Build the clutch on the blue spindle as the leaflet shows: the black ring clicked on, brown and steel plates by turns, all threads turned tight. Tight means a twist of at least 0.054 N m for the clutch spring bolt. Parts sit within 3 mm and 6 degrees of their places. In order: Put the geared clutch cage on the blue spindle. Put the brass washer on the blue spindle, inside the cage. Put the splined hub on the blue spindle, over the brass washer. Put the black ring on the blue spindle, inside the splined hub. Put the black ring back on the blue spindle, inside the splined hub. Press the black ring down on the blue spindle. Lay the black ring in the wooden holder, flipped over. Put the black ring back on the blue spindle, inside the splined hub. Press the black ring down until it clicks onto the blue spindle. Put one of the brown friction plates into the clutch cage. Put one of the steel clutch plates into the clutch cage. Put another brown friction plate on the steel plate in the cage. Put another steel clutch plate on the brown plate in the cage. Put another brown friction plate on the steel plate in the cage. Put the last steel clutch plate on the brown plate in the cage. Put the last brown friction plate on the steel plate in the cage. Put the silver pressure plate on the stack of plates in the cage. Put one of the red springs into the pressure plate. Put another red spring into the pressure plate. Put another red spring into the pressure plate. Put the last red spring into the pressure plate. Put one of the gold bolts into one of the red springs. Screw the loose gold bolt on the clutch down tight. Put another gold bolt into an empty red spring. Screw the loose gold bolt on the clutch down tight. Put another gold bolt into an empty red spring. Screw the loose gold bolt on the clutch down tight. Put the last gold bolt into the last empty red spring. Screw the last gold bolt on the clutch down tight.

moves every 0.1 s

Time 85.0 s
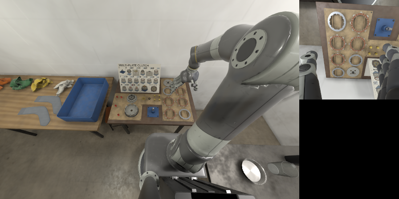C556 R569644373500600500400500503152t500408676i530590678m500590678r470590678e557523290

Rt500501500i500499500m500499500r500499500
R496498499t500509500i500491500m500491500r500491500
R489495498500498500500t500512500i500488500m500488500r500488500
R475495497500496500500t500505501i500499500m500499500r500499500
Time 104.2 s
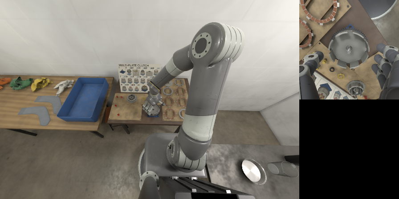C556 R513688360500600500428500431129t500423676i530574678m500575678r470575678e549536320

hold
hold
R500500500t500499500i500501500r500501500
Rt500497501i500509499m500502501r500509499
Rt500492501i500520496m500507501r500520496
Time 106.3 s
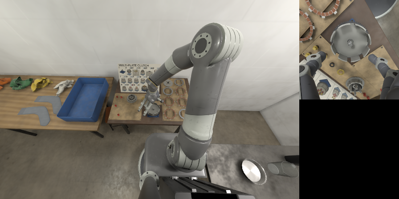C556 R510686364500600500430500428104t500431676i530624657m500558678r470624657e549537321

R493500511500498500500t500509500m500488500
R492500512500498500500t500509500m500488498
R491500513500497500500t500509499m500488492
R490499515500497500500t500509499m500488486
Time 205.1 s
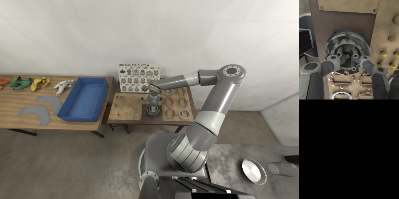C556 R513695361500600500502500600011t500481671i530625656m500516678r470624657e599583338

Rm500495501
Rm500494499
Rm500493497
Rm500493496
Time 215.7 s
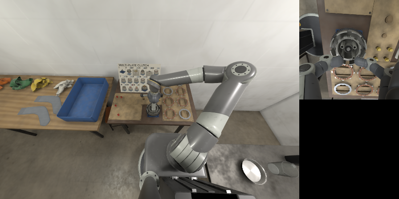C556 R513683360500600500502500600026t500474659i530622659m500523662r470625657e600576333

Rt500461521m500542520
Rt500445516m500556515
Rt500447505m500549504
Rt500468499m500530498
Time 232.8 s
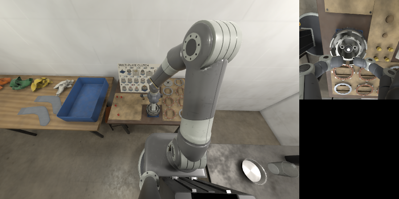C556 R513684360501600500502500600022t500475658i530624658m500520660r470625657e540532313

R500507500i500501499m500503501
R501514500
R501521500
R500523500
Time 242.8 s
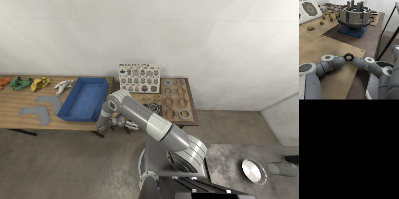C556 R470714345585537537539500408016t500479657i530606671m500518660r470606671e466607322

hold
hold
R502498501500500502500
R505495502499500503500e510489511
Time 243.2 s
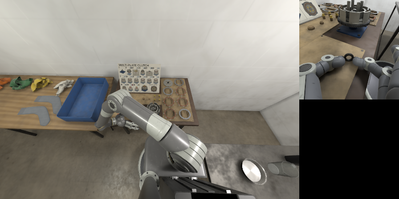C556 R470714345585538537540500408016t500479657i530606671m500518660r470606671e467607322

R511489503498501505500t500502500m500495498e517481518
R515486504497501507500e524473522
R519484506496501509500
R522483507495501510500
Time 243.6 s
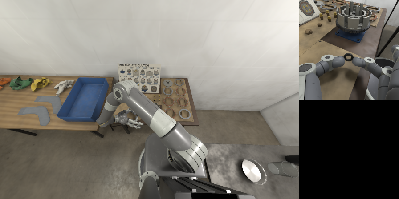C556 R476709347581548534539500408016t500478658i530606671m500517660r470606671e477595331

R524483508495502511500
R524485507495502512500
R524488507495502511500
R523492507495502511500e546477518
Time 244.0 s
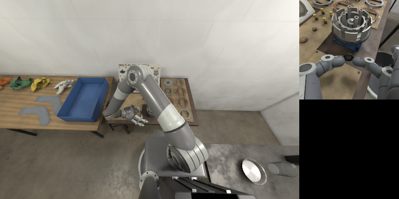C556 R486703350572564529537500407016t500478658i530606671m500517660r470606671e496581341

R520496506496501510500e541484515
R517498505497501508500e534488511
R512499503498501505500
R507499502498501503500
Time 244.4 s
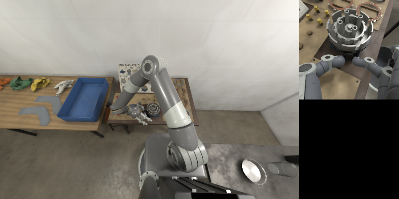C556 R493702352563573525536500407016t500478658i530606671m500517660r470606671e511575346

R505500502
R505500502
R504500502
R503500501
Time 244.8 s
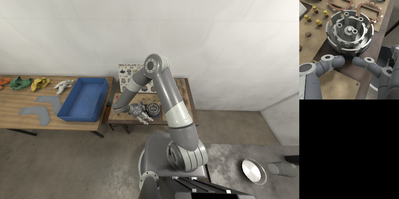C556 R496702353563574523535500406016t500478658i530606671m500517660r470606671e514574346

R503500501
R503500501
R502500501
hold
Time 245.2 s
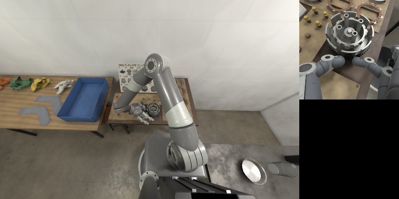C556 R497702353563574523535500406016t500478658i530606671m500517660r470606671e514574346

hold
hold
R501500500
R502500501
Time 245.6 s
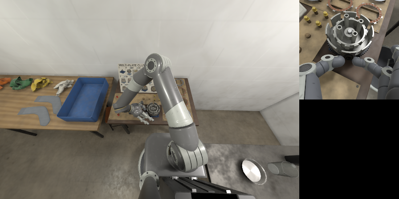C556 R497702353563574523535500406016t500478658i530606671m500517660r470606671e514574346

R503500501
hold
R501499500
hold
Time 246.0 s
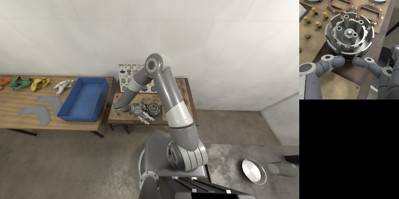C556 R497702353563574523535500406016t500478658i530606671m500517660r470606671e515573346

R501500500
hold
hold
hold
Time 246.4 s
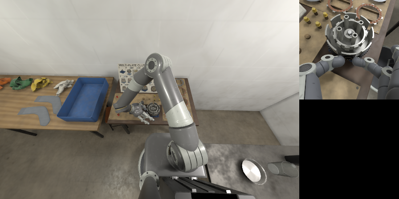C556 R498702353563574523535500406016t500478658i530606671m500517660r470606671e515573346

R498500500
R496500499
R491500497501499499500
R487500496502499497500
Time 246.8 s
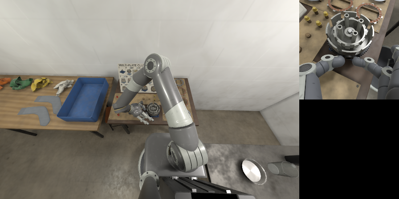C556 R495702353563574524536500407016t500478658i530606671m500517660r470606671e512574346

R482502495502499494500
R480504494503498492500
R479506494505497489500e458522487
R478509494505497488500
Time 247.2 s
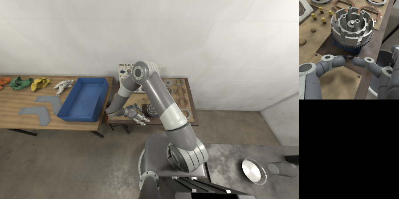C556 R487703351571564529538500408016t500478658i530606671m500517660r470606671e497581342

R478512494506497488500
R479513494506497488500t500503498m500497499
R482513494506497488500
R485513495506497489500
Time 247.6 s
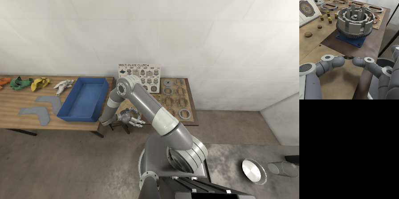C556 R478708348580547537542500409016t500478658i530606671m500517660r470606671e478594331

R490512497505498491500
R495510498504498493500
R498506499
R500504500500499499500
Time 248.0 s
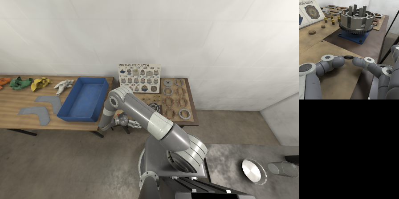C556 R475712347584536541544500410016t500478658i530606671m500517661r470606671e469603324

R501503500
R500503500
R500503500
hold
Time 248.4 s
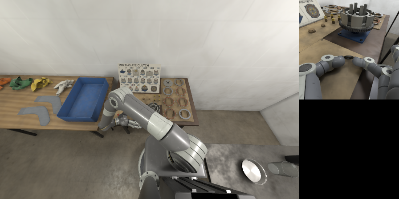C556 R475714348584536541544500410016t500478658i530606671m500517661r470606671e469605324

hold
R500500500
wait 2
Rt500502499m500497498
Rt500501500m500499500
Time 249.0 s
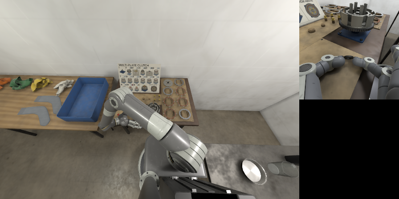C556 R475714348584536541544500410016t500478658i530606671m500517661r470606671e469605324

Rt500499500m500501500
Rt500498500m500502500
Rt500496500m500504500
Rt500492500i500508495m500509500r500508495
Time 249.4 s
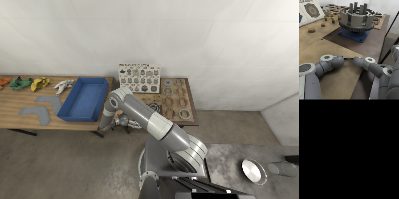C556 R475714348584536541544500410021t500476658i530606670m500520661r470606671e469605324

Rt500494500i500513491r500514491
Ri500514490r500515489
Ri500511492r500510492
Ri500507494m500501499r500505496
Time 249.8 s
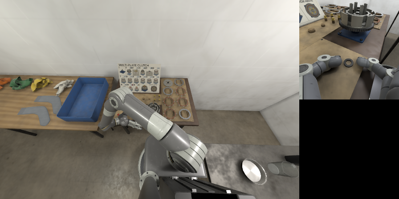C556 R475714348584536541544500410033t500471658i530622659m500527661r470619662e469605324

Ri500504497r500503497
Ri500502498r500505496
hold
hold
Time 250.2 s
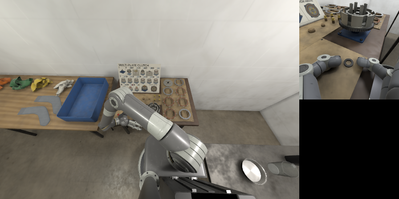C556 R475714348584536541544500410033t500471658i530622659m500527660r470624658e469605324

Ri500503497
hold
hold
R500493500t500502499i500502498m500498499
R500487500t500503499i500499501m500496499r500496504e504490503
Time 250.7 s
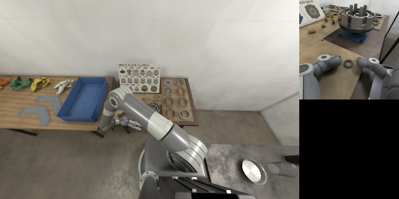C556 R475712348583536542545500410032t500471658i530622660m500526659r470624657e469604324

R500487500499502502500t500501500i500502498m500499500r500500499
R501490501498505504500i500504496r500501499
R500494501497509508500i500504496
R500497501496513512500i500505496
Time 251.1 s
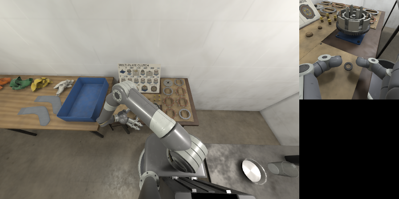C556 R475709348583545532535500406030t500472658i530621660m500526659r470625657e474598329

R500498502495515516500i500503497
R500498502495516518500i500503497
R501498502496517518500
R501498502497517518500e548488529
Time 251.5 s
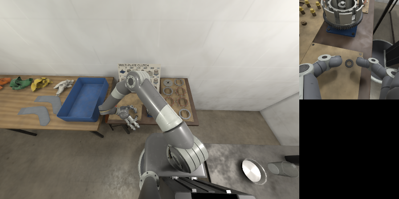C556 R475708348573567509511501401030t500472658i530624657m500526660r470625657e490591341

R501498501498516519500
R501498501499516519500
R501498500500517519500
R501499499501517518500e554495518
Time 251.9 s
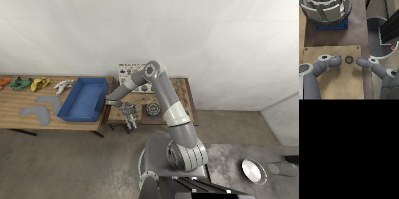C556 R475708348552585493486501401030t500472658i530625657m500526660r470625657e512587351

R501499500503517518500
R501499500504517518500
R502499499505516518500
R502500499506516518500
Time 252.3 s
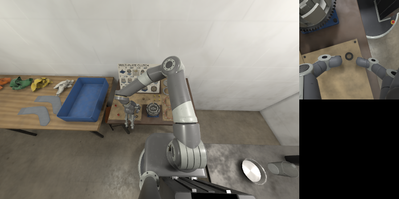C556 R474708347525596491461501408030t500472658i530625657m500526660r470625657e535584355

R502500499507516517500e548498501
R502500499508515515500
R501500498507512513500
R500500498505509509500
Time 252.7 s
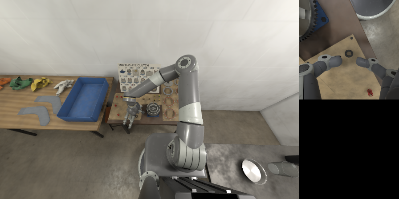C556 R474708347503600499443501418030t500472658i530625657m500526660r470625657e552582355

R501502499502505505500
R501503500501502502500
hold
R500501499
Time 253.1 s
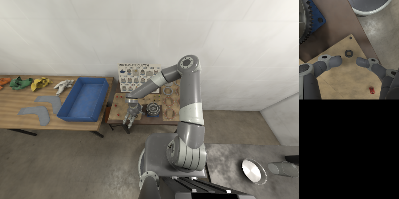C556 R474709347500600500440500420030t500472658i530625657m500526660r470625657e555582355

hold
hold
R500506500
R500512499
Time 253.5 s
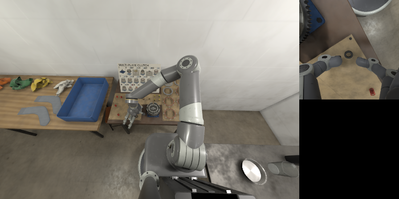C556 R474711347500600500440500420030t500472658i530625657m500526660r470625657e554583355

R500514499e499513505
R500513500e498511504
R501510501e498506502
R500505500
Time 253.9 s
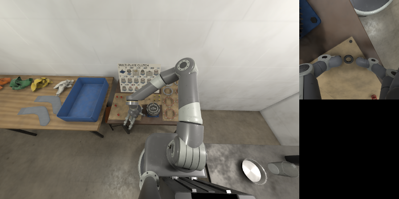C556 R474716347500600500440500420030t500472658i530625657m500526660r470625657e553587357

hold
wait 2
Rt500505500m500496500
hold
Rm500496500
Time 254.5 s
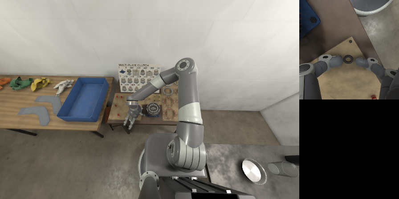C556 R474716347500600500440500420025t500475658i530625657m500523660r470625657e553588357

Rt500503500m500496500
Rt500503500m500496500
Rm500496500
Rt500503500m500496501
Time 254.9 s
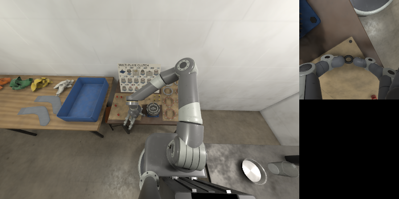C556 R474716347500600500440500420017t500478658i530625657m500518660r470625657e553588357

Rt500504500m500496501
Rt500500499i500499501m500499499r500499501
Rt500502498i500494505m500496497r500494505
R501498500i500493506r500493506
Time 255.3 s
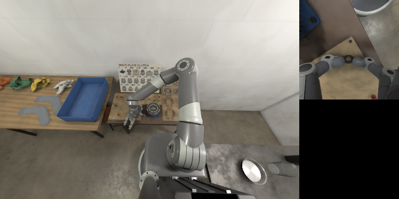C556 R474716347500600500440500420016t500478658i530622659m500518659r470622660e553588357

R501490501t500503498i500492506m500495498r500493506
R508477503500505500500t500503499i500492506r500492506
R519464506500514500500i500492506r500492506e529477488
R533456511500524500500i500492505r500492506
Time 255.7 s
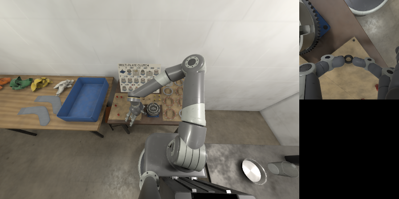C556 R480704349500600501429500430016t500478658i530612667m500517660r470613667e560581353

R547453516499533500500i500492505r500492505
R555456518499539500500i500492505r500495503e559469464
R558464519500541500500i500493504e556475461
R552475517499537500500i500494503r500497502e544482465
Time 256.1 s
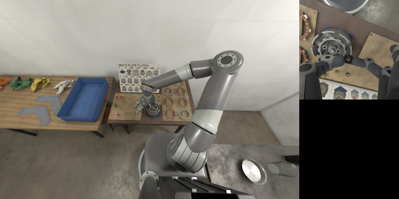C556 R504686357499600501402499480016t500478658i530603672m500517660r470606671e584567338

R539489514499528499500e529490476
R523501509500517499500
R510509504500508499500
R503509500
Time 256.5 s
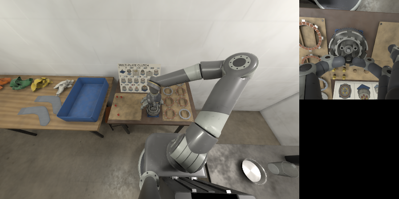C556 R513687360500600500400500503016t500478658i530600673m500517660r470604673e592565332

R500505500
R500501500
hold
hold
R500505500
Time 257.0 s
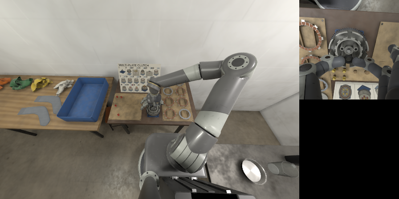C556 R513687360500600500400500503016t500478658i530600673m500517660r470604673e592566332

R500510499
R500514499
R500516500
R500514500
